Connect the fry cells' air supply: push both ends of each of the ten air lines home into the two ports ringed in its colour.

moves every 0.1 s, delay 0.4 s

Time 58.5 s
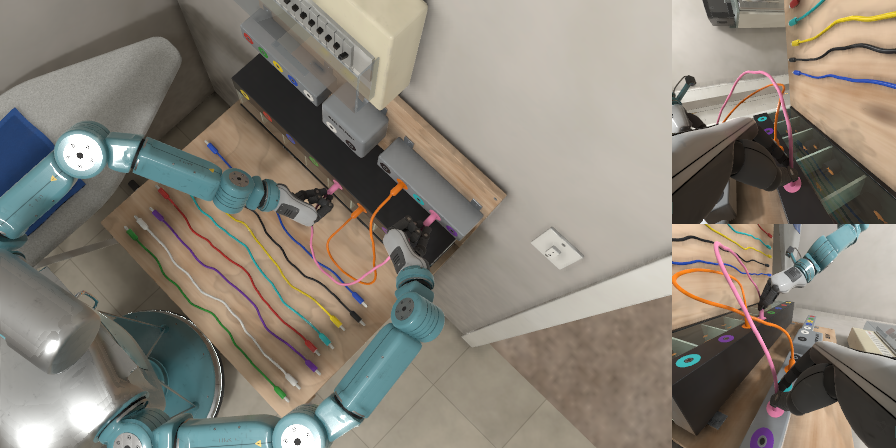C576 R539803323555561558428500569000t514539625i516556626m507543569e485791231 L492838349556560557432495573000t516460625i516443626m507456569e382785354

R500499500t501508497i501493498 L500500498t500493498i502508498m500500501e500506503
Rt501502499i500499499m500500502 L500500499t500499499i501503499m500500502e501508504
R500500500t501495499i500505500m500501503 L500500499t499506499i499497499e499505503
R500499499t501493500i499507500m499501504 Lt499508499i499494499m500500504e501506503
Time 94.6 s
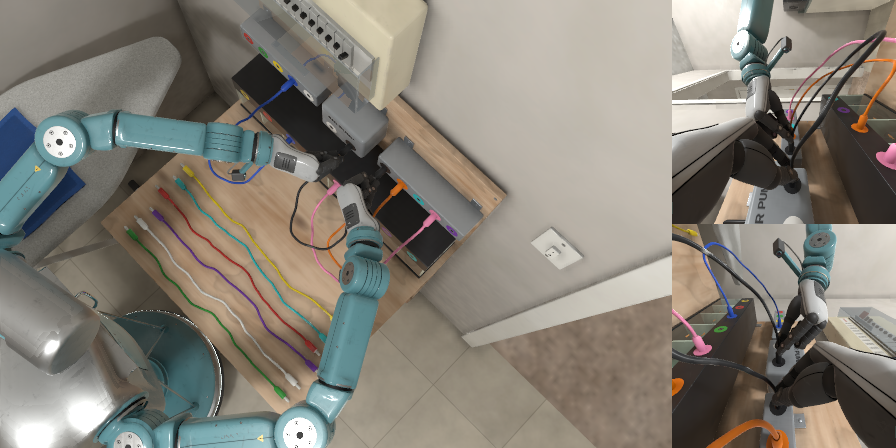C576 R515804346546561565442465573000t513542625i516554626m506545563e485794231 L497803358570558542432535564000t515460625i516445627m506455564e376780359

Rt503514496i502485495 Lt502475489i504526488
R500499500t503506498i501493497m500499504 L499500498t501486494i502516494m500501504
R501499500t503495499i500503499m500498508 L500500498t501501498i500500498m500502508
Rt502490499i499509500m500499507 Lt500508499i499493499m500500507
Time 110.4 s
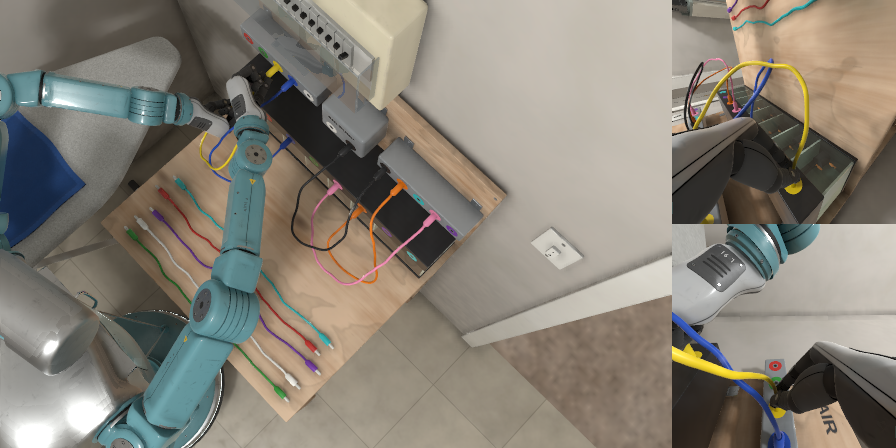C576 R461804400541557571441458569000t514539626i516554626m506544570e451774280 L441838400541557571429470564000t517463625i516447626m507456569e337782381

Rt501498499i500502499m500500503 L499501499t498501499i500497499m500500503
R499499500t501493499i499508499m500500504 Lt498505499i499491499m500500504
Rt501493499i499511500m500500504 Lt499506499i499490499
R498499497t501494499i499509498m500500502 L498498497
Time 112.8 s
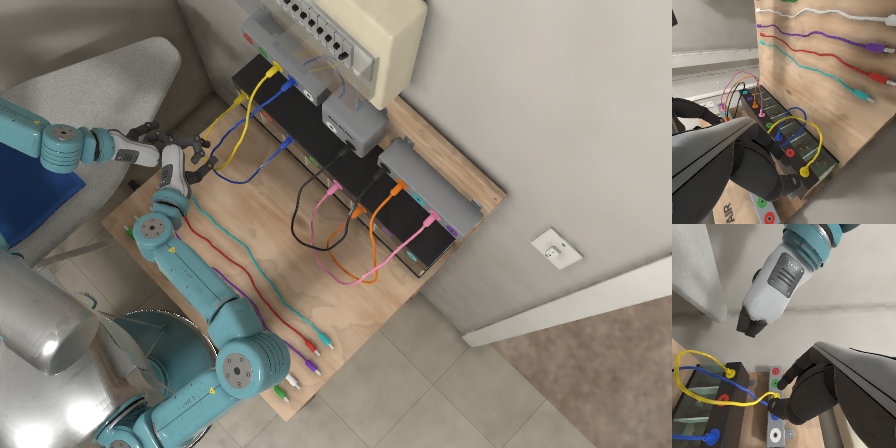C576 R435799357559564550464465587006t515532624i516563625m506544574e466767258 L408815376526556578415475547007t515469624i515438625m507456574e309776377

R531529466495517500500e507504492 L508522492499482495500
R531530466495517500500e508506493 L507522492499482495500
R530530467494517500500e508507495 L507522493500482495500
R530529467494517500500e507507495 L507522493500482495500
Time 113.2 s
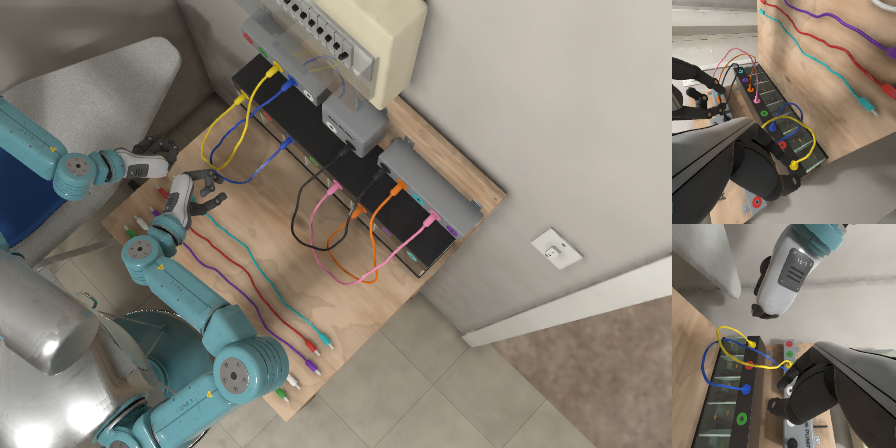C576 R444811340569567528489472595006t515532624i516563625m506544574e466765255 L409823372508555583405480522007t515469624i515438625m507456574e324772377

R530529467495517499500e505503495 L507522492500482495500
R531529467495517499500e506506495 L507522493500482495500e543505488
R531529467495517500500e509511494 L507521493500483495500e541506486
R531530467495516500500e512515494 L507521493500483496500e536512487
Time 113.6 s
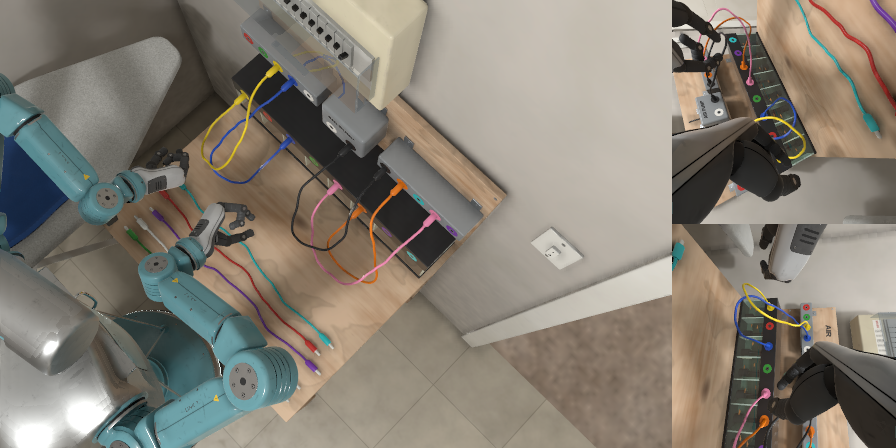C576 R457824325573568505513479597006t515532624i516563625m506544574e469768252 L411832369490555583401488496007t515469624i515438625m507456574e343772374

R531529467495516500500e512516493 L506522493499482496500e533517487
R531529467495517500500e511517493 L506522494499482495500
R531529467495517500500e511517492 L506521494500482495500
R530529467495517500500e511518492 L506521493500482495500e527516486
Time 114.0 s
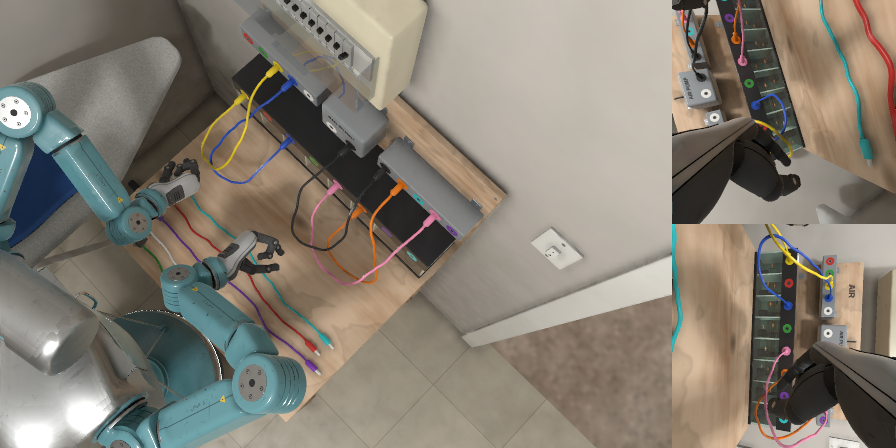C576 R469835311572567485533485593006t515532624i516563625m506544574e472771251 L413840366475556579404494474007t515469624i515438625m507456574e357774370

R527528468495516500500e510517492 L504520492500483496500e525510482
R516525469496514500500 L499518490500486496500e519510486
R504519472496512499500 L495516489500489497500e515509488
R494512480497509500500 L492511490500492498500e510505491
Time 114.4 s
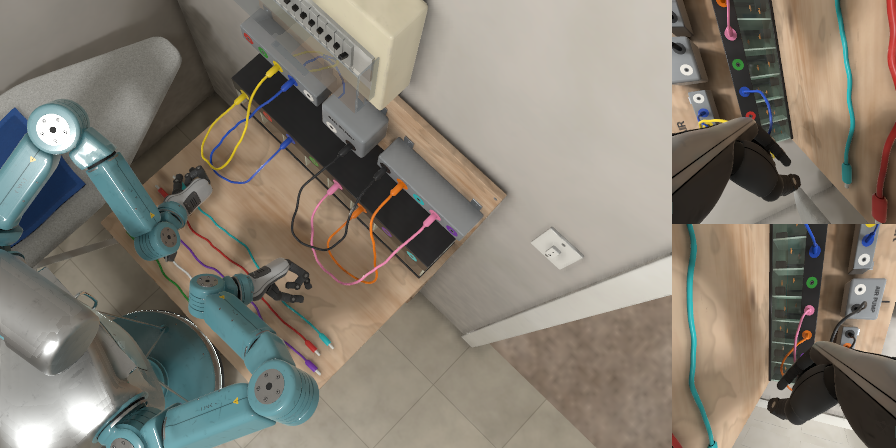C576 R482847297566565463555491583006t515532624i516563625m506544574e477778247 L415849363459559569414500449007t515469624i515438625m507456574e370782365

R491507488498505500500 L493506492500495499500
R494504494 L496503496
R498501498500501500500 L498501499
hold
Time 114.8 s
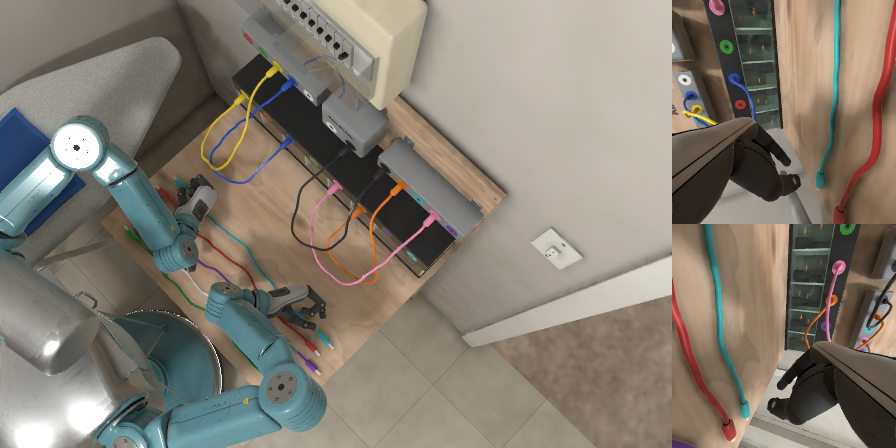C576 R487857283557562446571496570006t515532624i516563625m506544574e480785246 L413857358449562560427504432007t515469624i515438625m507456574e380787358

L500499500
R500501500 L500500500
R502506499 L500505502
R504511498 L498511504
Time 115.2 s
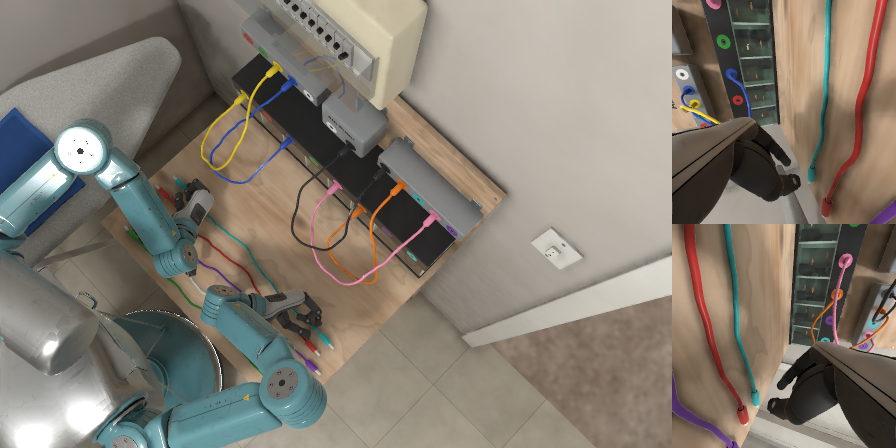C576 R485858281556562445573496569006t515532624i516563625m506544574e481786246 L412858357448562559428504431007t515469624i515438625m507456574e381788358

R506517497 L497517506
R507520497500499499500t500502500 L497520507t500498500i500501500
R505518497t500504500i500497500 L498517506t500496500i501504500
R502513498500500500500 L499513503
R501507499t500504500 L499507501t500497500i500504500
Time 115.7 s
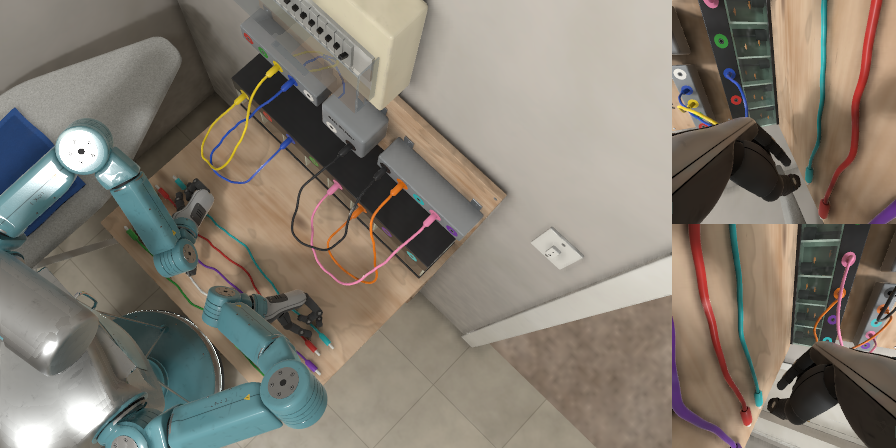C576 R486861280556562445573496569006t515532624i516563625m506544574e481789246 L412861358448562559428504431007t515469624i515438625m507456574e381791359

R500503500t500504500i500497500 L499504500t500497500i500504500
R500502500 L500502500t501497500
Rt501504500i500497500 Lt501497500i500504500
Rt501505500i500496500 Lt501496500i501505500
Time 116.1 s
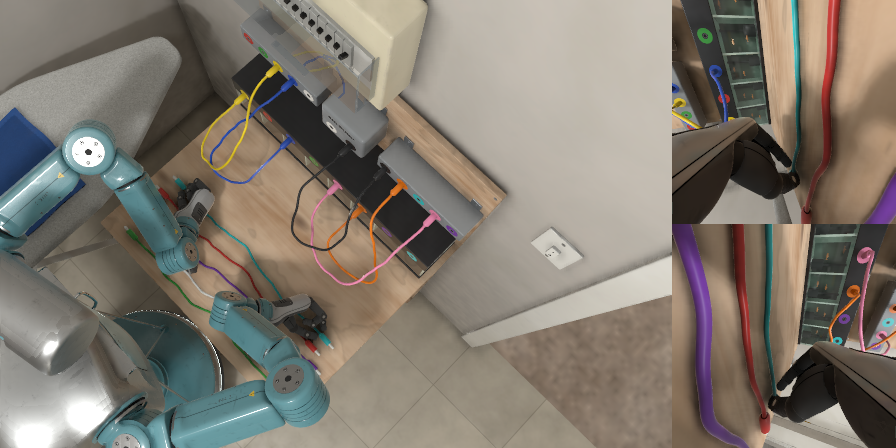C576 R488867279556562445572496569002t515535624i516560625m506543574e482793247 L411867360448562559428504431001t515465624i516441625m507456574e381794360

Lt501496500i501506500
Ri500495500 Lt501496500i501507499
Rt501500500i501494500 Lt501495500i501508498
Ri501493499 Lt501493500i501508498
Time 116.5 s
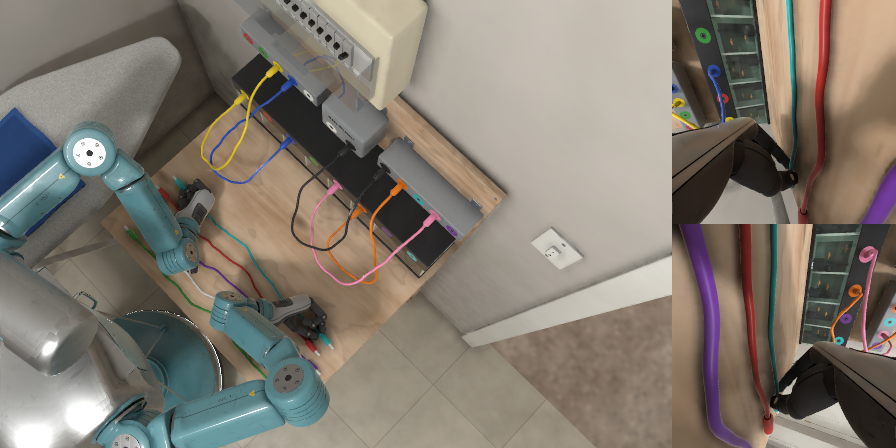C576 R488868279556562445572496569000t514537624i516559625m506543574e482793247 L411868360448562559428505431000t514463624i516443626m507456574e381794359

Ri501492498 Lt501493498i501509497
R500498500i501492498 L500498500t502484494i503519493m500500498
R499492500 L500492500500501501500t504476489i505527488m500500497
R498482501500497500500i501493498e498484494 L501482498500503501500i505525489m500500497
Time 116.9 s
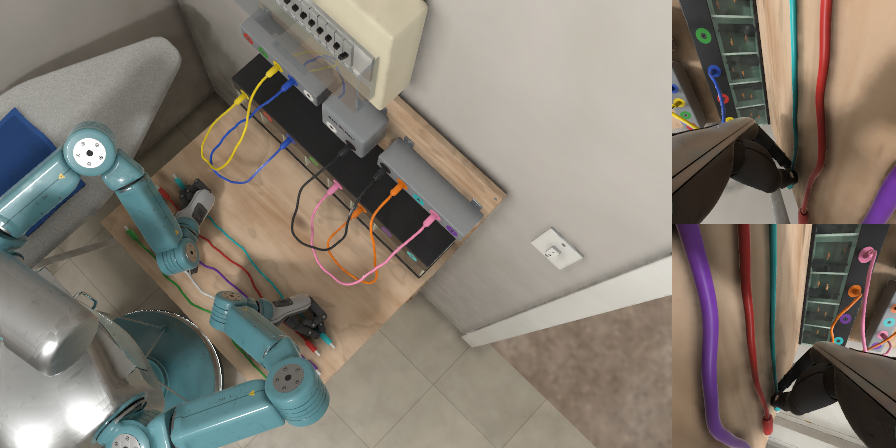C576 R488868280556562445572495569000t514539625i516557626m506543574e482793247 L411868360448562559428505431000t514462625i516445626m507456574e381794359

R497474501500494500500t501511497i501491497m500500499 L501474497500505500500t502483494i503518493m500500497
R497475502499493500500m500500497 L501475497500506500500t502486495i503516494m500500497
R497480502499494500500 L502480498500506500500m500500497e493482500
R499489501m500500497 L502489499m500500497e496487499
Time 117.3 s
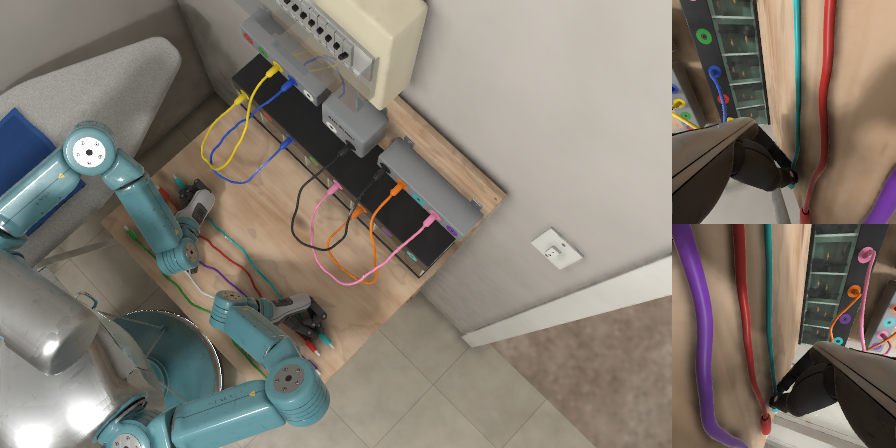C576 R488866280556562445572496569000t514537625i516553626m506543574e482792247 L411866360448562559427504431000t514462625i516447626m507456572e381793360

Rm500500497 L500496499500501500500m500500497e499495499
R500500500i502490497m500500497 Lm500500497
Rm500500497 Lm500500497
Lm500499498
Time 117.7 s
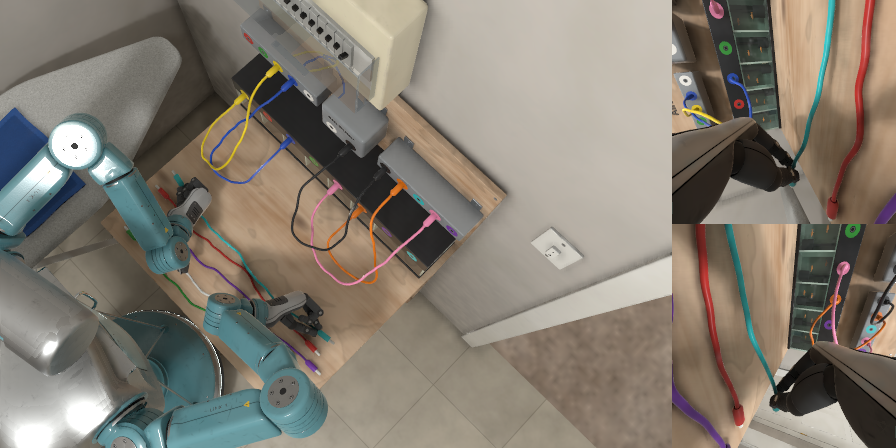C576 R487857281561561450566496575000t514538625i516554626m506544572e481784242 L412857359453562563422504438000t516462625i519446627m507456568e378786360

Rt501511497 L500500500m500499498
hold
B500498500
B500489500
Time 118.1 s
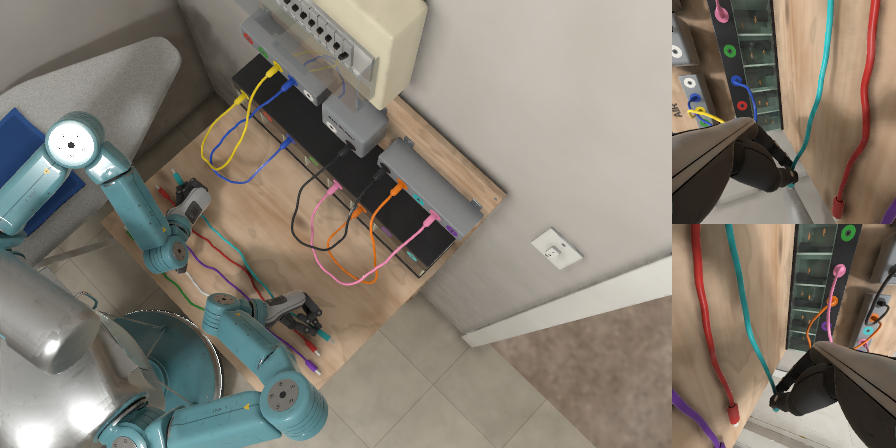C576 R487855281561561450565496576000t515537625i517553626m506544568e481784242 L412855359453562563421504438000t515462625i517446626m507456564e378784360

B500475500
B500461500
B500450500
B501444500
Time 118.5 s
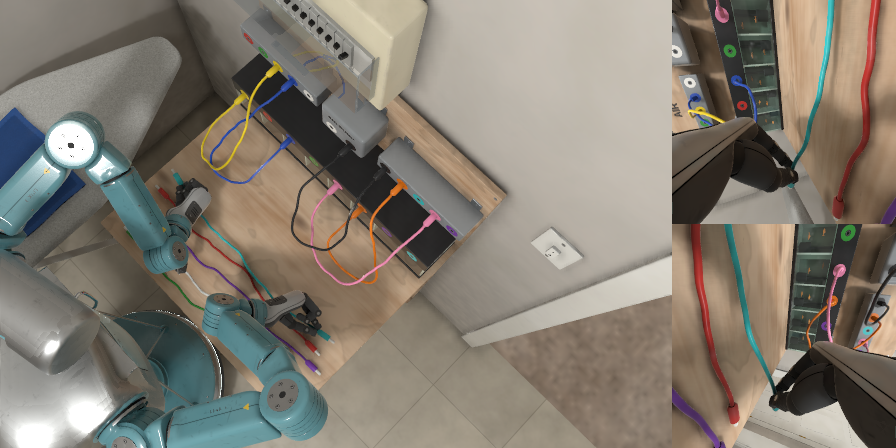C576 R487855280561561450565496576000t515538625i517553626m506544567e481784242 L412856358453562563421504438000t515462625i517446626m507455563e378784360

B501443500
B500448500
B500458500
B500471500
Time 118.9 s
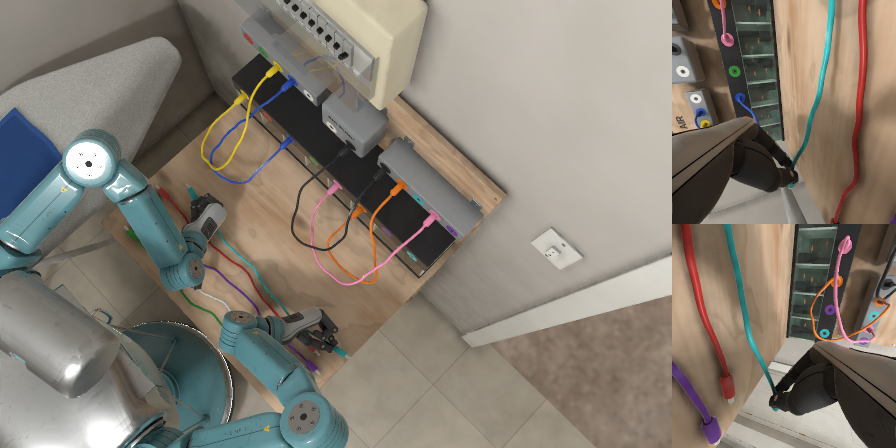C576 R498855270561561450565496576000t515538625i517553626m506544567e492784231 L423856348453562563421504438000t515462625i517446626m507455563e389784349

B500486500
hold
hold
hold
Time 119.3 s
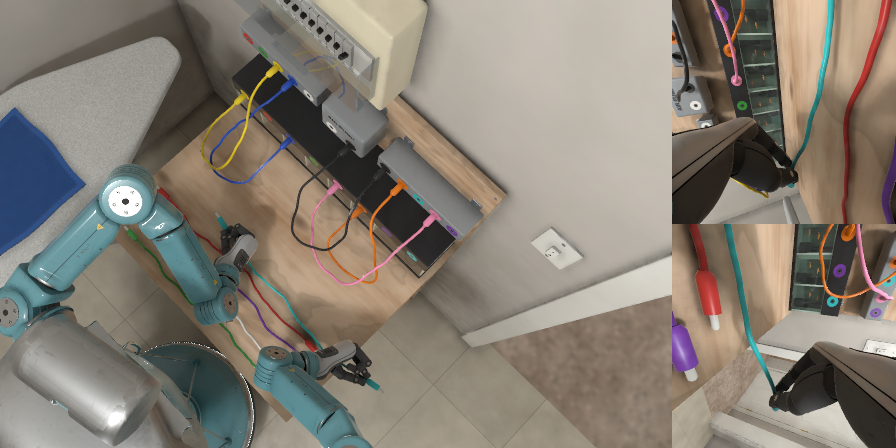C576 R514856253561561450565496576000t515538625i517553626m506544567e508784215 L440855331453561564421504438000t515462625i517446626m507455563e405785333

hold
hold
hold
R501495503499497500500 L503494500500503499500
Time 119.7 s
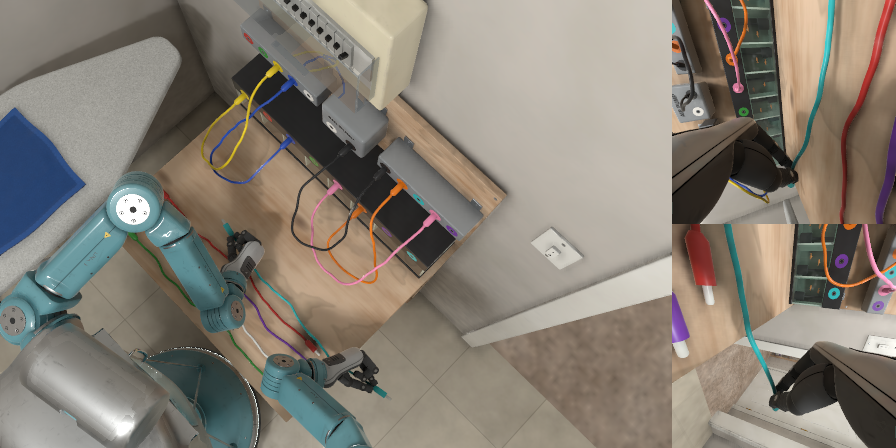C576 R516855251561561450565496576000t515538625i517553626m506544567e511784212 L442856329453562563421504438000t515462625i517446626m507455563e408785330

R503488506498494500500 L507487500500506498500
R505479511498489500500 L512477501499511497500
R506473515497485500500 L517469501499515496500
R505470517496483500500 L520464499499517494500
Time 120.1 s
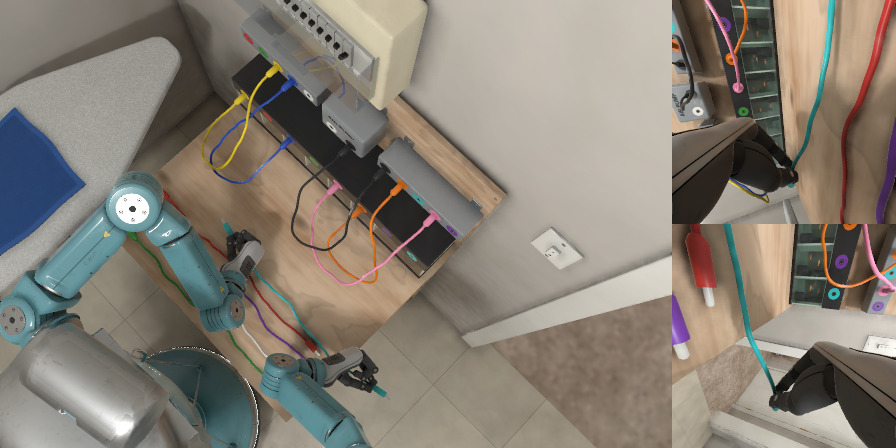C576 R517855251561561450565496576000t515538625i517553626m506544567e511784213 L442856329453562563421504438000t515462625i517446626m507455563e408785331

R502471517495482500500e499493475 L522463496499518494500e478476503
R497476516495482500500e504505477 L525464491499518494500e482479500
R493482514495482499500m500500501e503505481 L528465485499518494500e486483500
R490485513495481499500 L529466482499518494500e488487499
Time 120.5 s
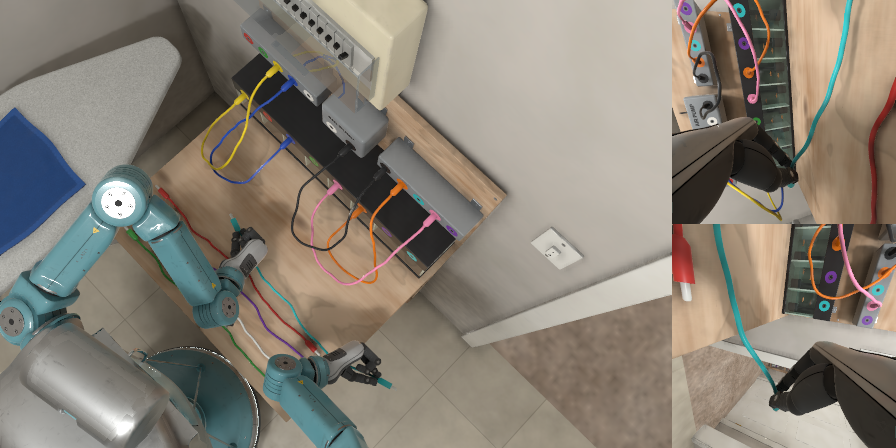C576 R519848256568560457553499584000t515538625i517553626m506544567e510778207 L447847330466564569413507451000t515462625i517446626m507455563e403778332

R488485514496481500500 L528466481499518495500e489488499
R488485514496482500500 L529465481499518495500e490491500
R487488513495482500500m500500499 L530466480498518494500e491494502
R486494514495482500500 L531469479498519494500t502485495i502517494e494496501
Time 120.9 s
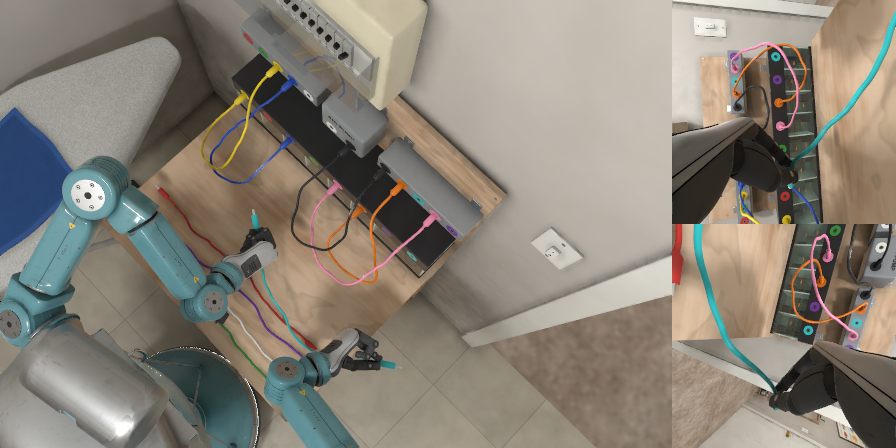C576 R518836264579556475526507596000t515538625i517553626m506544568e510777196 L461830325494567574404515478000t515462625i517446626m507455563e394768332

R486499515496481500500 L532471478499519494500t501482494i502520492e499498499
R484505514495481500500 L534473476499518494500t502480493i503522491e504501498
R484510515495482500500t501512496i501489496 L536475475499518494500t501477491i501524490e508503497
R486512516495482500500t501513496i501488496m500501499 L537477477499518494500t502475490i503526488e509505498
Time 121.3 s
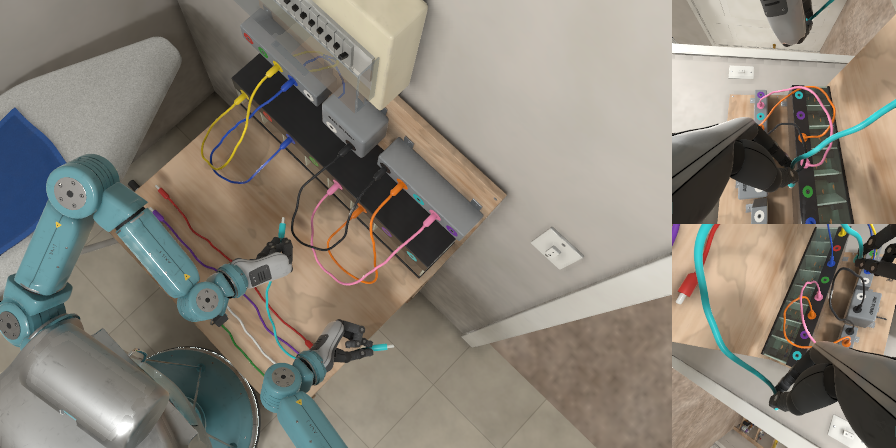C576 R513831270583555491503513599000t515538625i517553626m506544568e509775193 L472817318515568572402522500000t515462625i517446626m507455563e391765332

R490512518496482500500m500501498 L537480483498518494500t504473489i506528487e510509500
R502510522496484500500t502511497i502490497 L537489498498517494500e508515506
R515507526496485500500t501511497m500499500 L537498514499515495500t503475490i505526488
R526505530496486500500e504508503 L537506530499514495500t503478491i504523490m500500501
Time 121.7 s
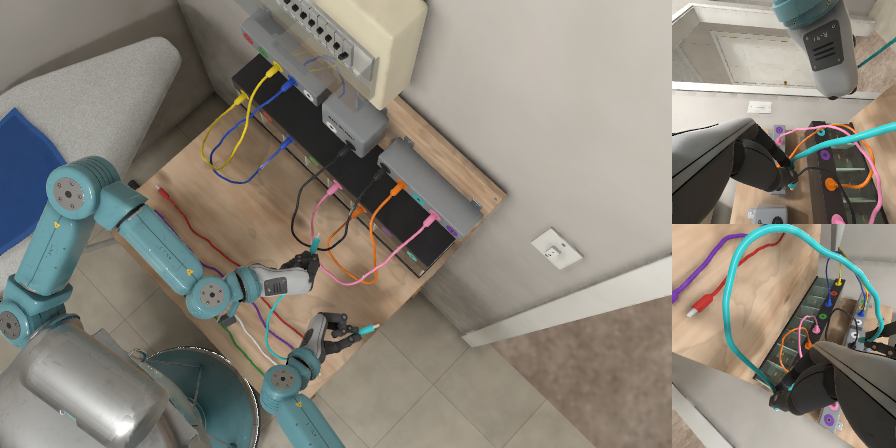C576 R506833278583555512473520594000t514538625i516554626m506544567e509775193 L490804306542566562409531528000t514462625i517447626m507455563e394765330

R532503531497487500500t501512496i501489496m500500501e506513505 L537510537499514495500t503477491i504524490
R533502530498488500500t501513496i501488496e505512509 L534512537499512496500t503476490i504526488
R530502527498490500500t501512496i502488496e503507512 L531510533499509497500t503475490i504527488
R524501522499494500500t502510497i502489497m500500501e501503514 L525505525499506498500t503474489i504527487
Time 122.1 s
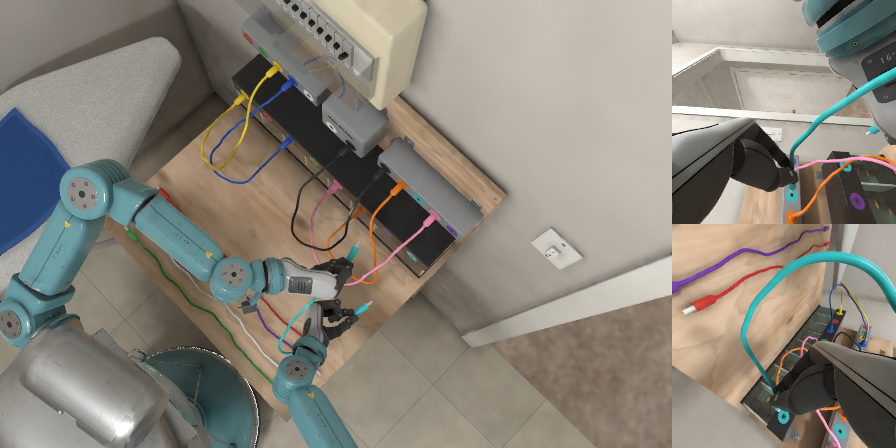C576 R506837287579555526454526585000t515538625i517553626m506544566e510777194 L504799305558564551419537546000t514461625i516446626m507455563e396770332

R518500517m500500502e500502515 L519501519t503473489i504528487
R512499512500499499500t501512496i501489496 L513499512t503476491i504525489m500500499
R508499508t501511497i501490497 L508498508t502484494i503518493
R504500503500500500500 Lt502490497i502513496
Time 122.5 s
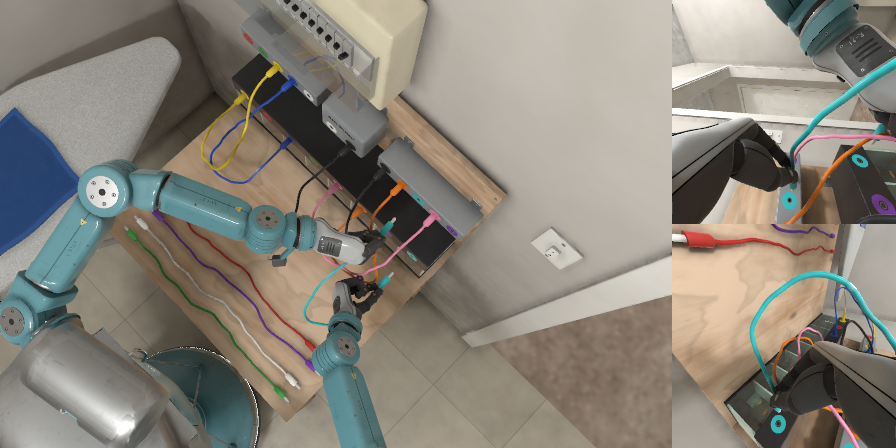C576 R519838300574557536441529575000t514538625i516553626m506544567e512781198 L519804320569561539430541558000t515461625i517446626m507455564e400777334

Lt501490497m500500501
Lt500488496i500514495m500500502
Rm500500499 L500500500501500500500t501487496i501515495m500500501
Lt502486495i502516494
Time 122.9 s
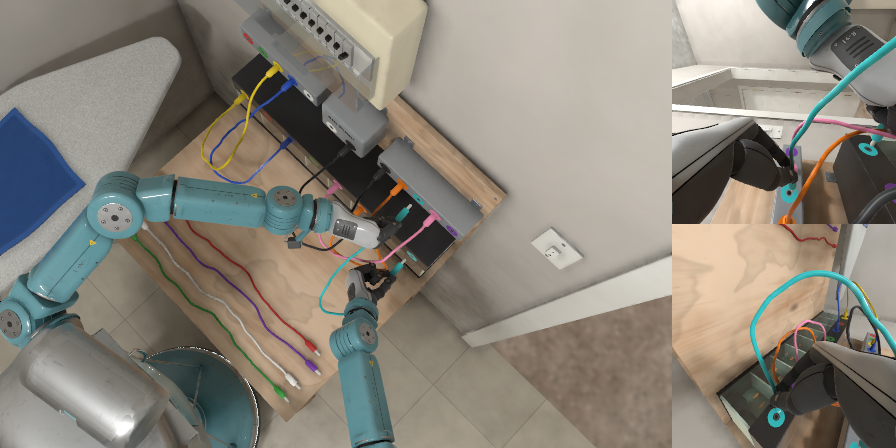C576 R525838306573557538439530573000t514538625i516554626m506544568e511781203 L525804326570561537432542560000t515461625i517446626m507455563e405771324

Lt502486495m500500499
hold
hold
hold
